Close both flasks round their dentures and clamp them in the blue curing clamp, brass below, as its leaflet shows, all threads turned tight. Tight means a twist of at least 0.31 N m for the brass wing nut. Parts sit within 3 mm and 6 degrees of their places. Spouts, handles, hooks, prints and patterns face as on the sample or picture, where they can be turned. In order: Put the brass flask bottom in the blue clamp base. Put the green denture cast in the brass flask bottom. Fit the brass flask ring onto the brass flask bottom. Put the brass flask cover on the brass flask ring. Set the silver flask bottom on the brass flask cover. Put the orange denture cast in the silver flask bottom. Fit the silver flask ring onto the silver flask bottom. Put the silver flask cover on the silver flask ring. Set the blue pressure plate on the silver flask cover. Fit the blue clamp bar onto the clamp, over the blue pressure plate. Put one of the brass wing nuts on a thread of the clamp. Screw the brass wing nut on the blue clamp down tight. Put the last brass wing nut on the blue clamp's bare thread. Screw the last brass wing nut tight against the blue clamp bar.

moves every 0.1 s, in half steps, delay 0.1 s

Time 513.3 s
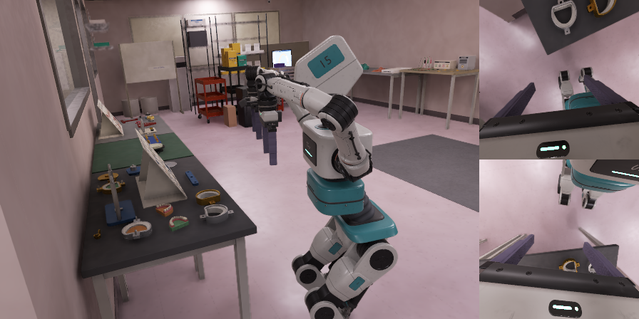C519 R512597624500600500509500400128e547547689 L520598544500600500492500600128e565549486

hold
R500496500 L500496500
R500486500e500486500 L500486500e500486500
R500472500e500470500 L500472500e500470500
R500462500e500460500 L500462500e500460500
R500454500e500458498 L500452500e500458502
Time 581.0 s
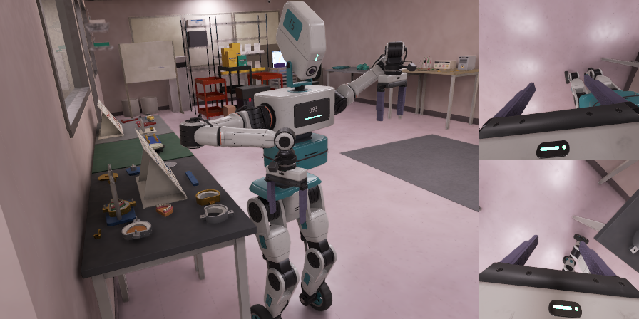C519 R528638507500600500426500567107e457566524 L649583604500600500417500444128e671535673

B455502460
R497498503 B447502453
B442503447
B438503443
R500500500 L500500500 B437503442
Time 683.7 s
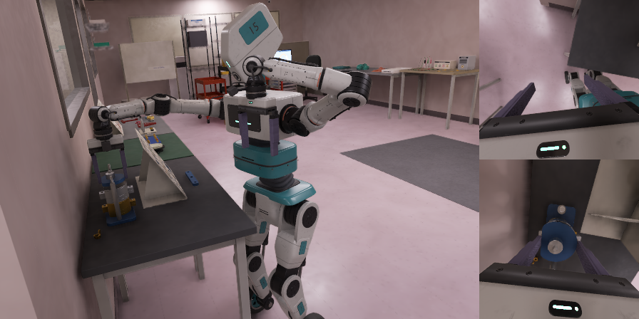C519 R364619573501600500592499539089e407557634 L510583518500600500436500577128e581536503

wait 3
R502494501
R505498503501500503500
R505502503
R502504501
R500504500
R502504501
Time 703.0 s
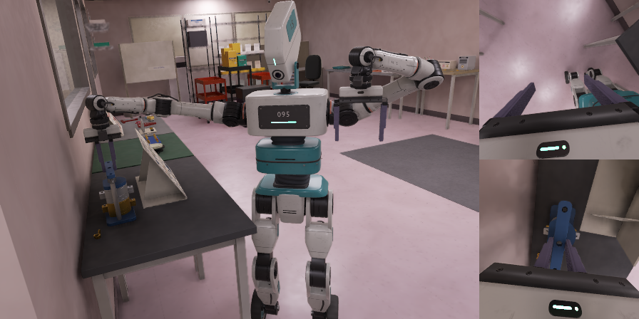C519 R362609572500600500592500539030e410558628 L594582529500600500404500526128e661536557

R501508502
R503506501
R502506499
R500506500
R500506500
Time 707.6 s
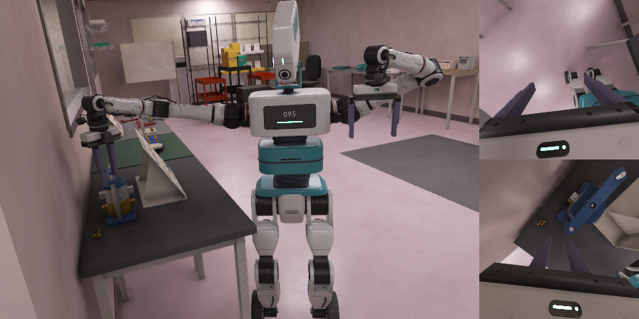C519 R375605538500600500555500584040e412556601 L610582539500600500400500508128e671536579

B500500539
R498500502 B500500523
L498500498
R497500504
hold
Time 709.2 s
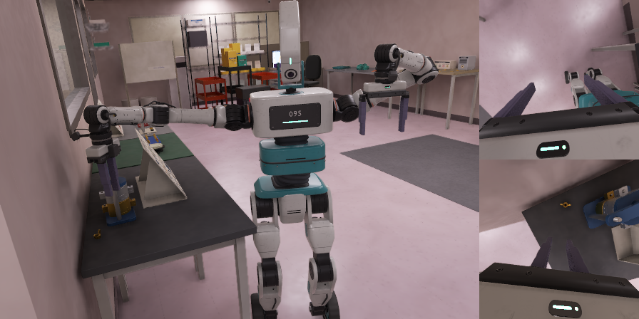C519 R383612519500600500512500599037e415560586 L620582548500600500400500496128e675536594

R485528506500444500500
R485528506500444500500
R487528506500444500497
R487528506498444500497
R487528506498442500500
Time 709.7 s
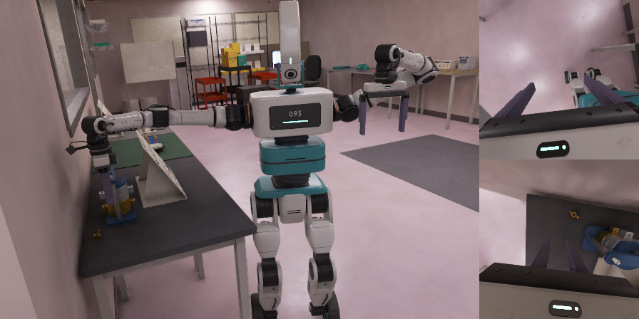C519 R379620521500600501459500591037e414562587 L620582548500600500400500496128e675536594

R485528508500442500500
R485528506500444500500
R487530506500444500500
R485532506500444500500
R483532508500444500500
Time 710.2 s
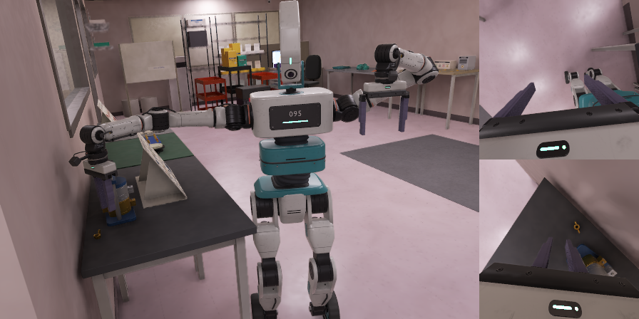C519 R375629523500600500417500556034e414565587 L620582548500600500400500496128e675536594

R483534508500444500500
R481540508498446500500
R475552511498462500500
R470560514500480500500
R477552511
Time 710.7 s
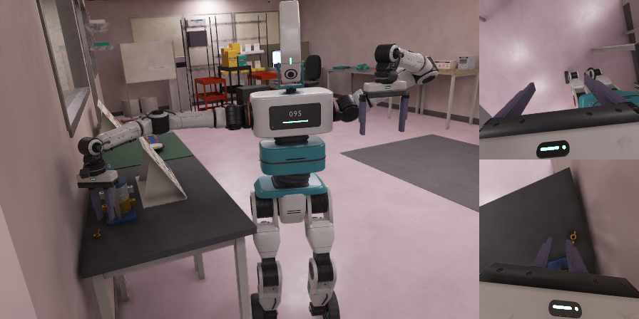C519 R369642526500600500400501509034e414568585 L620582548500600500400500496128e675536594

R487536506
R492516503
R496504501
hold
hold
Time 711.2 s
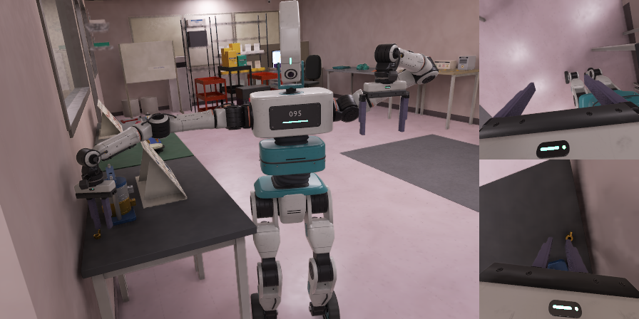C519 R366648527500600500400500508034e415570583 L620582548500600500400500496128e675536594

R492498499501488506497
R480496499500476512500
R473500497498468516500
R471506498498462516500
R477518497498468514500
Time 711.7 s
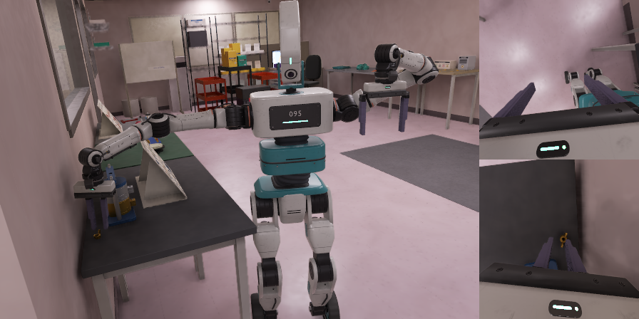C519 R361648527491600499401491488031e414570586 L620582548500600500400500496128e675536594

R486532498499478510500
R492536499499488506500
R498530498498496502485
R500516500
R500504500
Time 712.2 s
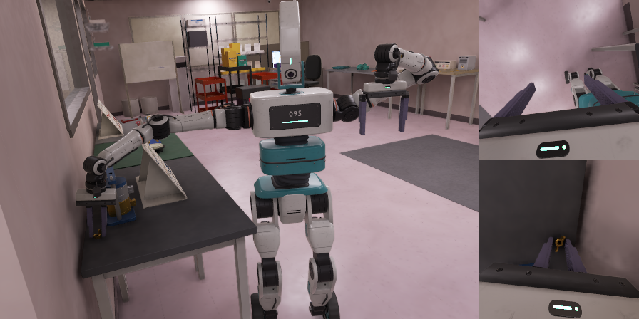C519 R358656527484599496405484474021e413572587 L620582548500600500400500496128e675536594

hold
hold
hold
R516500500
R531500502
R535500504
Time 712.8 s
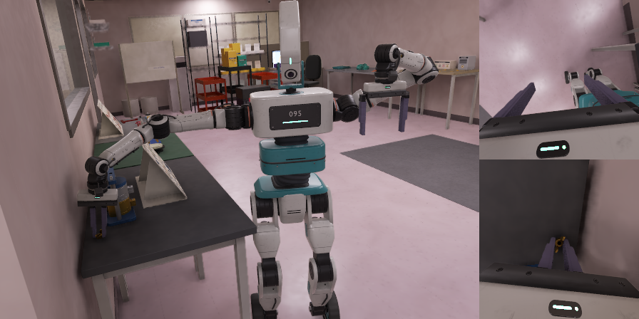C519 R361656527484599496405484474020e413571589 L620582548500600500400500496128e675536594

R531500504500500498511
R518500502
hold
hold
R500498500502504498500
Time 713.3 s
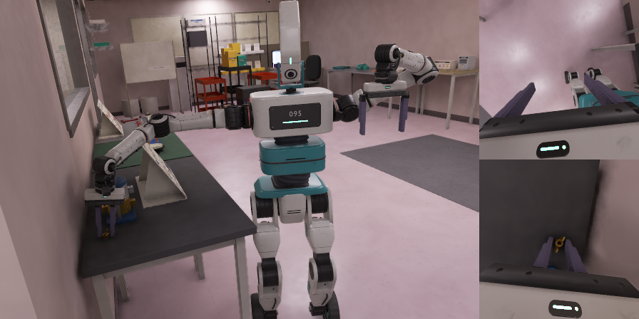C519 R366656527485599496405484474031e412572594 L620582548500600500400500496128e675536594

R500488500501514494500
R500476500503524490500
R500472500502534486500
R500472500502538484504
R500478500500532486500
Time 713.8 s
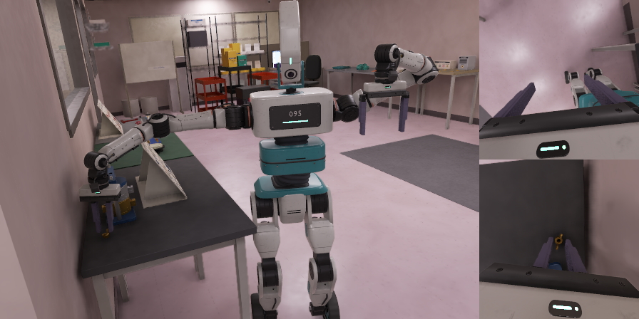C519 R366651527494600499400494495031e413571589 L620582548500600500400500496128e675536594

R500486500501522490500
R500494500
R500498500500502500500
R500500500
hold
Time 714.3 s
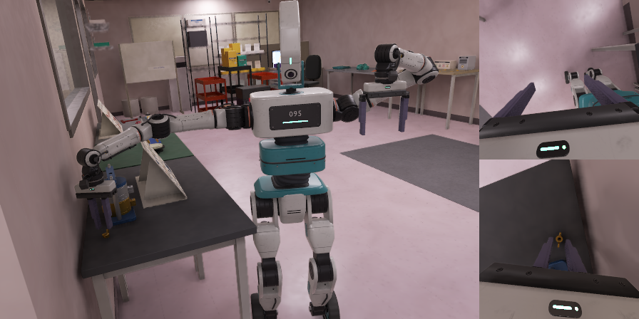C519 R366648527500600500400500509035e414570584 L620582548500600500400500496128e675536594

hold
hold
R500518502
R498536502
R498542500
R500536500
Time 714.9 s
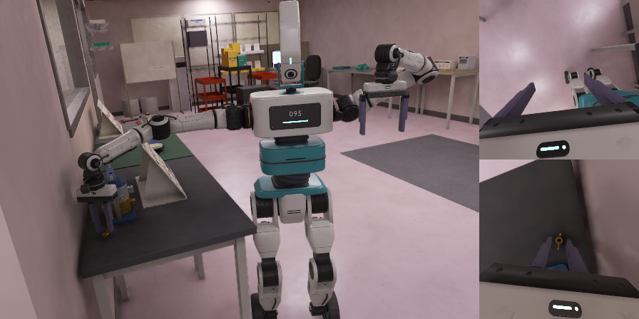C519 R366653528500600500400500509035e415571583 L620582548500600500400500496128e675536594

R500520500
R500506500
hold
R500500500500500500474
hold
hold
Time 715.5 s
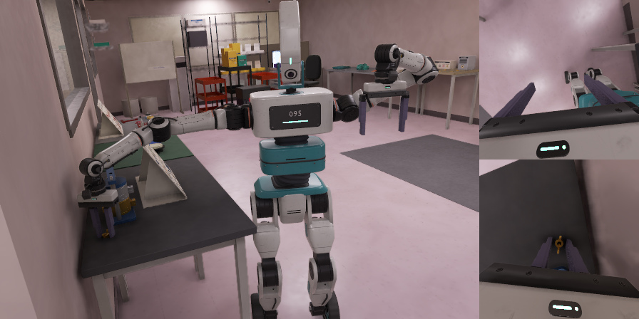C519 R366657527500600500400500508035e415573582 L620582548500600500400500496128e675536594

hold
hold
hold
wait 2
R502484498500496500500
R506464497500488498500
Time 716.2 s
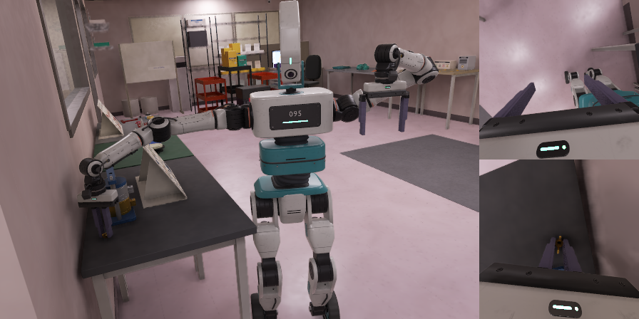C519 R366656527500600500400500507019e415572582 L620582548500600500400500496128e675536594

R511446495500472500500
R517434492500456500500
R521432489500448500500
R521438489500446500500
R517444492502446500500
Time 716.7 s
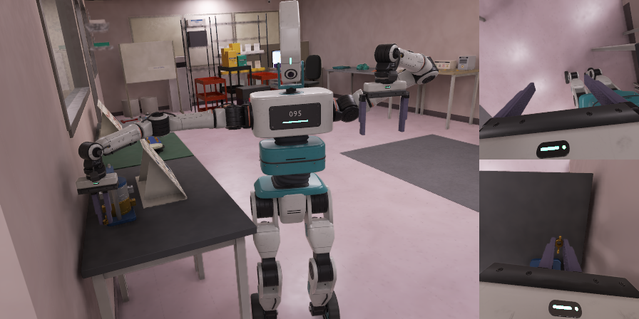C519 R370641525500600500404500472019e414569586 L620582548500600500400500496128e675536594

R517446492502446498500
R517446490500446498500
R517448490500446500500e504482500
R517448492500446500500
R517446492500446500500
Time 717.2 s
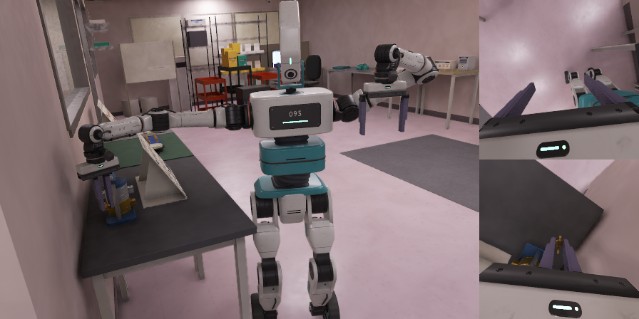C519 R375625523500600500431500427019e414565587 L620582548500600500400500496128e675536594

R519446490500446500500
R519442490500446500500
R519438490502446500500
R519436490502450500500
R517450490500464500500
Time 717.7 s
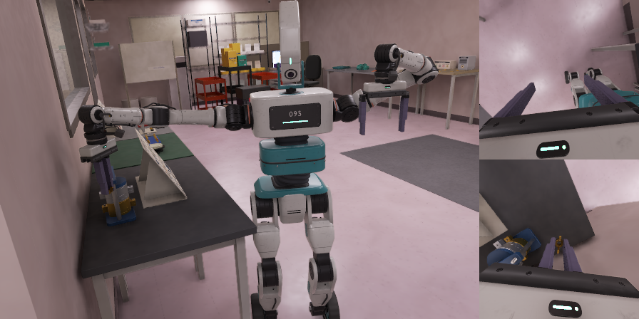C519 R380609520500600500477500403019e415561584 L620582548500600500400500496128e675536594

R511468495500478500500
R504484500
R502496500500498500500
hold
hold
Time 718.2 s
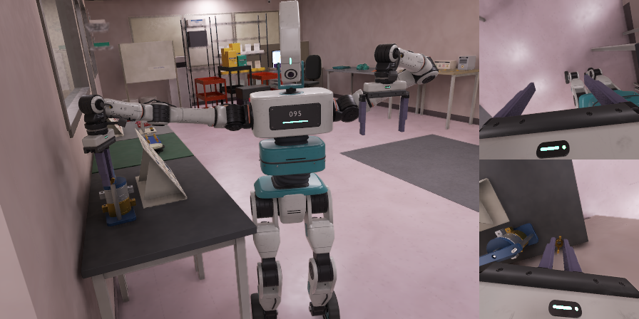C519 R382603519500600500491500400019e416558582 L620582548500600500400500496128e675536594

B499500499
B493500489
B482500473
R497498506 B474501460
R495498509 B473501459
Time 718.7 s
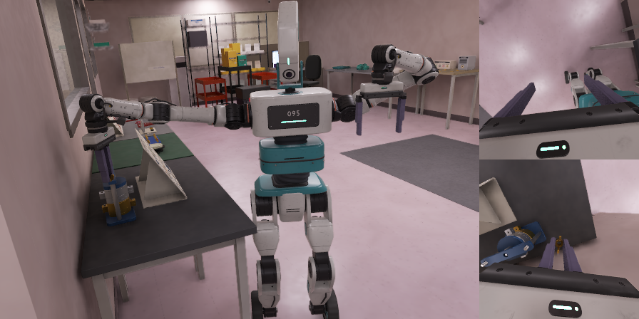C519 R377603533500600501486501401019e415558590 L616583548500600500400500501128e674536593

L500500500 B480501470
R503500493 B492500487
R504500491 L503502495
L501502496
hold
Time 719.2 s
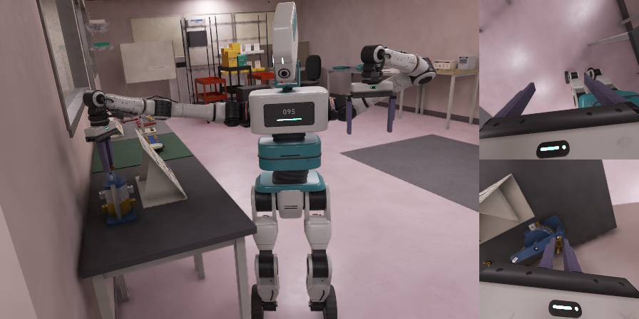C519 R370603553500600500479500402019e412558611 L610583551500600500400500509128e671536590

hold
hold
hold
R501512502
R500522506
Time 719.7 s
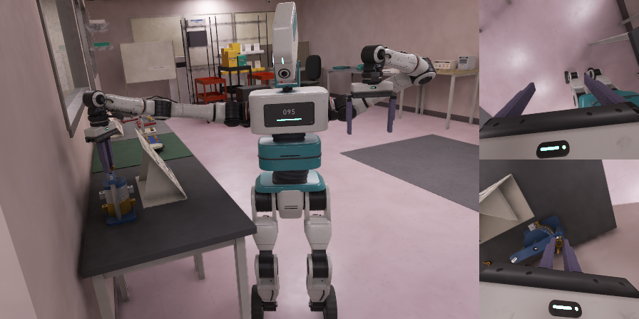C519 R370603553500600500479500402019e412558611 L610583551500600500400500509128e671536590

R499516504
hold
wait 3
R500500500
R500504500
R500508500
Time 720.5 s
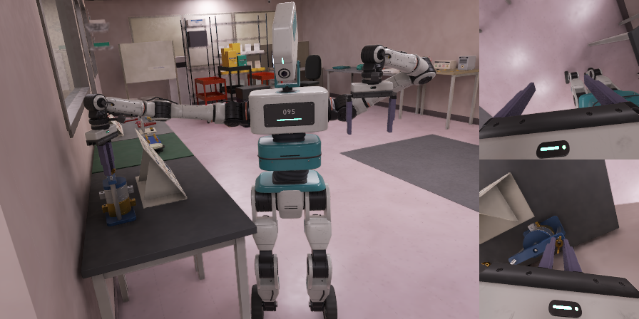C519 R370606553500600500478500402019e412559612 L610582551500600500400500509128e671536590

R500508500
R500508500
R501508502
R501508502
R500510500
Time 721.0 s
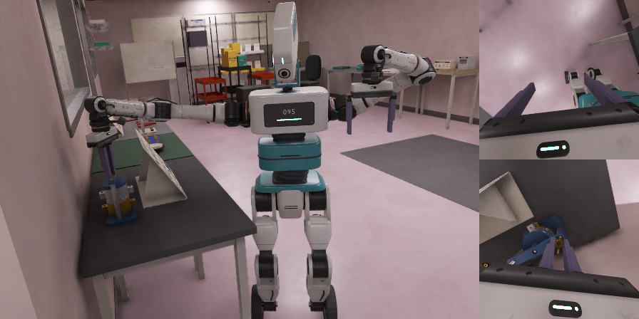C519 R370608554500600500478500402019e411561613 L610582551500600500400500509128e671536590

R500510500
R500508500
R502506499
hold
R502508499
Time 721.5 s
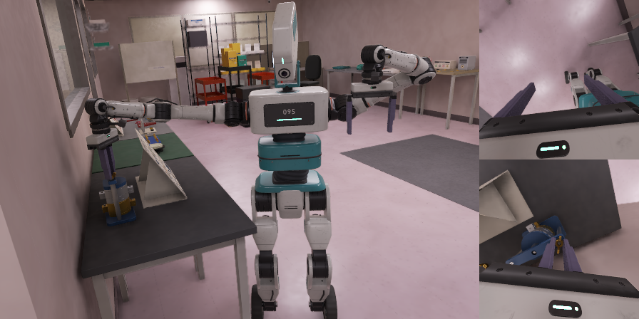C519 R370610554500600500478500402019e411561613 L610582551500600500400500509128e671536590

R502508499500500500500
R500500500
hold
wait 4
R501500498500504500500
R501500498500526500500
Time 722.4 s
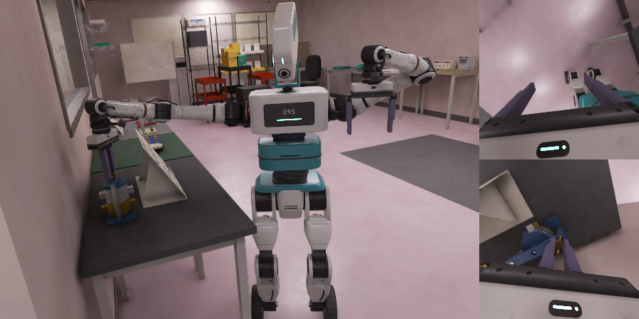C519 R370610554500600500478500402019e411561613 L610582551500600500400500509128e671536590

R502500499500552500500
R502500499500578500500
R502500499500596500500
R502500499500602500500
R501500498500604500500
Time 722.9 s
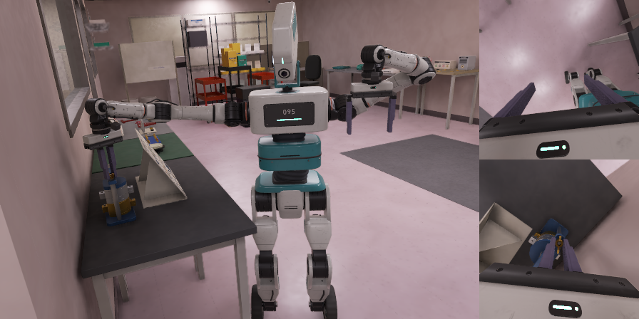C519 R370610554500600500429500429019e411561613 L610582551500600500400500509128e671536590

R501500498500606500500
R501500498500602500500
R501500498500586500500
R501500498500564500528e500494500
R501500498500536500500
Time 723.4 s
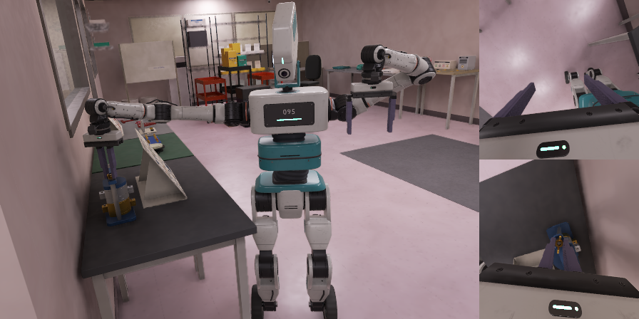C519 R370610554500600500401500516019e411562613 L610582551500600500400500509128e671536590

hold
hold
hold
hold
hold
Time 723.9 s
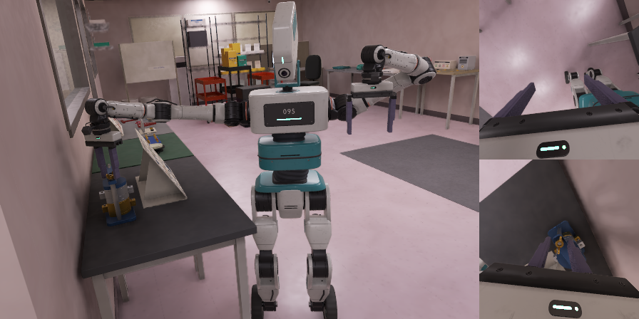C519 R370610553500600500405500532047e411561613 L610583551500600500400500509128e671536590

hold
hold
R516494512500504500500
R533488523500508500500
R542486518500508500500
R545490505500508500500
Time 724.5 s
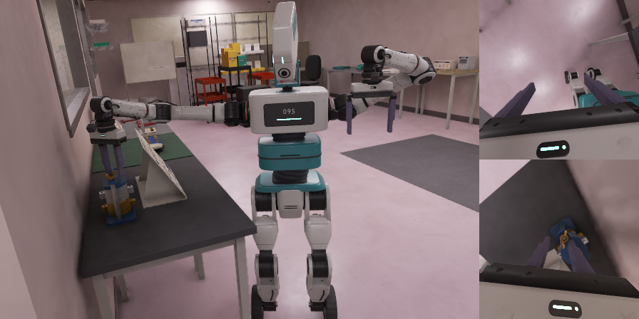C519 R375608556500600500406500535047e410563618 L610582551500600500400500509128e671536590

R543494481500506500500
R534496464501506498500
R512498451501506498500
R489500449500508500500
R472500456498508501500
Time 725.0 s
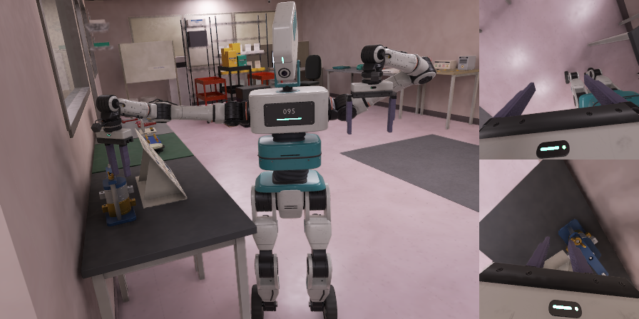C519 R382607549500600501409499542047e411562615 L610582551500600500400500509128e671536590

R459500469498506501500
R455502495500506500500
R457502519500508500500
R475502538499508502500
R497502546499508502500
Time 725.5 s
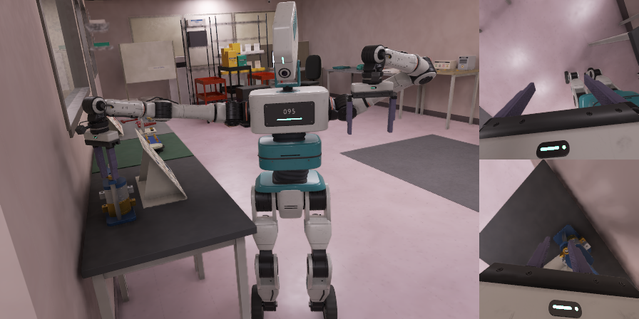C519 R372607546501600500412500548047e414558605 L610583551500600500400500508128e671536590

R517500549500508502500
R532500543502508499500
R542500518502508499500
R545500490501508498500
R533500469501506498500
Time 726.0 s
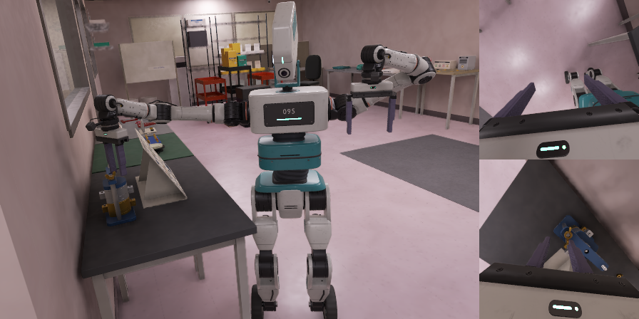C519 R378607555499600500416499555048e410564619 L610582551500600500400500509128e671536590

R517500454500506500500e508478467
R495498450500508500500
R476498455500508500500
R461500469498506501500
R451500488498506501500
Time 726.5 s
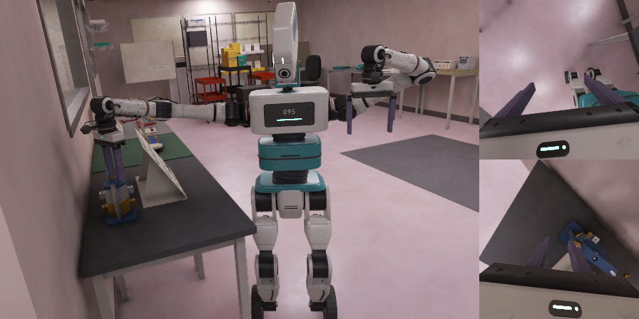C519 R378607544500600501420500561047e413559609 L610582551500600500400500509128e671536590

R456500513500508500500
R467502531501508502500
R488502542501508502500
R514502546500508502500
R531500541500508500500
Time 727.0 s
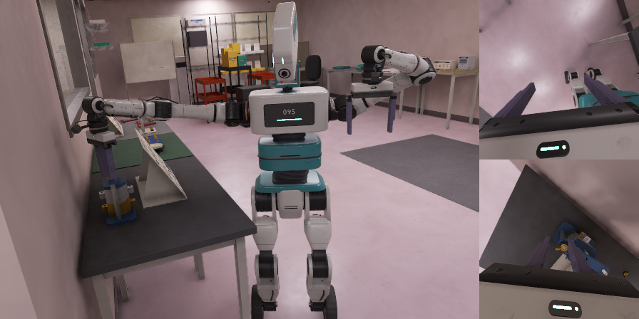C519 R371607549500600500425500566047e413558607 L610583551500600500400500509128e671536590

R543500530500508500500
R546500503500506500500
R539500475501506498500
R521500460501508498500
R500500451500508500500
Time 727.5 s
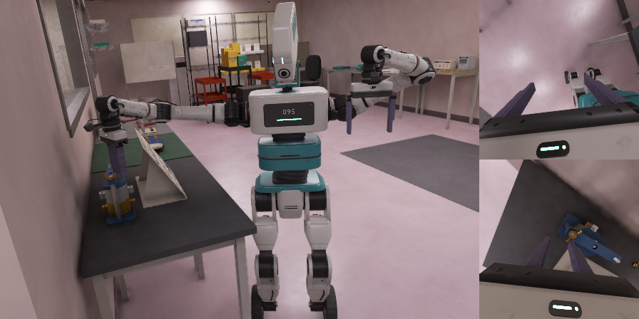C519 R380608551500600501430499571048e411562617 L610582551500600500400500509128e671536590

R480500454500506500500
R463500462500506500500
R452500481498508501500
R452500506498508501500
R464500528498508500500
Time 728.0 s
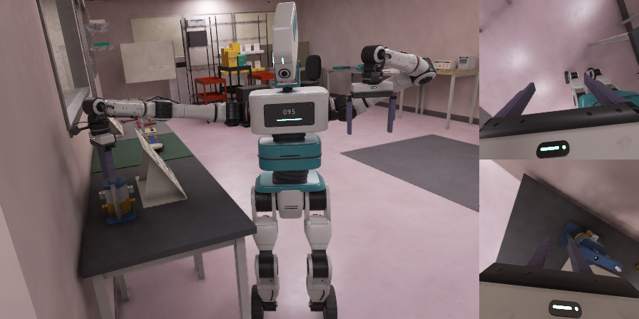C519 R373608542500600501436500577047e415557602 L610583551500600500400500509128e671536590

R481502540501506502500
R503508545500506502500
R523512540500508502500
R514516529
R494514516
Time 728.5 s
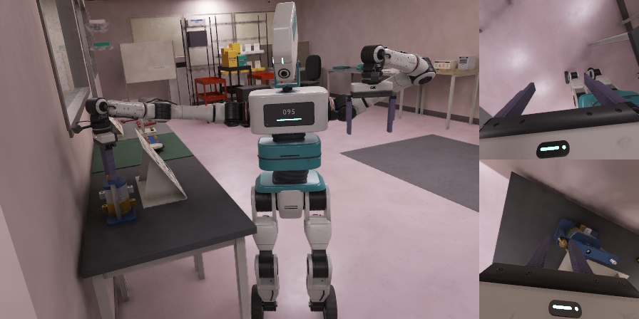C519 R372609552499600500441500581047e412561612 L610582551500600500400500509128e671536590

R489510507
hold
R500500500
R500498500500500500460
R500500500500500500460
R500500500500500500460
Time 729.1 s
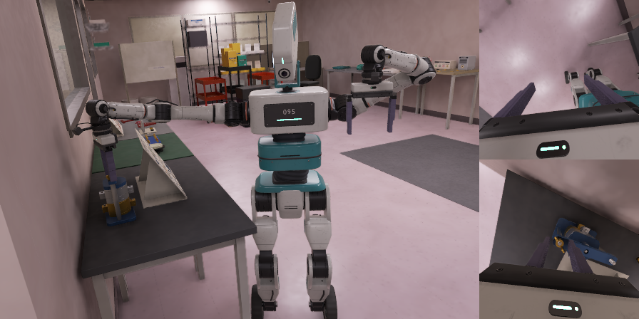C519 R370611553500600500441500581047e411562614 L610582551500600500400500509128e671536590

hold
R500500500500500500461
hold
hold
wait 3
R501500498500524500500
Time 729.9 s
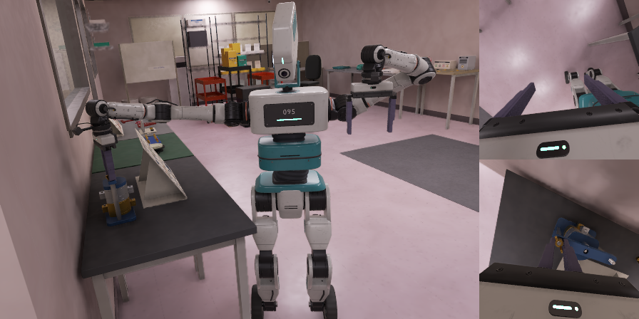C519 R370611554500600500441499581020e411562614 L610582551500600500400500509128e671536590

R501500496500550500500
R501500498500566500500e502492501
R501500498500576500500
R501500498500580500500
R501500498498578501500
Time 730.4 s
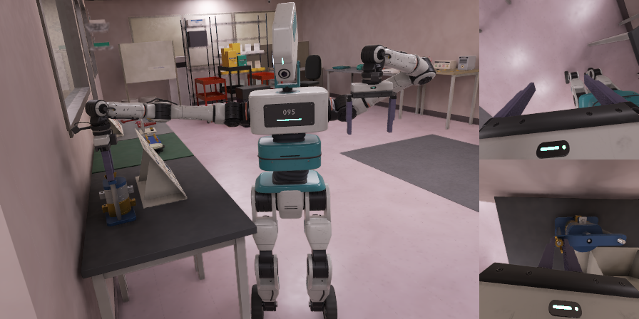C519 R370611554500600501485499599020e411561614 L610583551500600500400500509128e671536590

R501500498498578501500
R501498498500580500500
R501498498500580500500
R501498498501578502500
R501498498501578502500
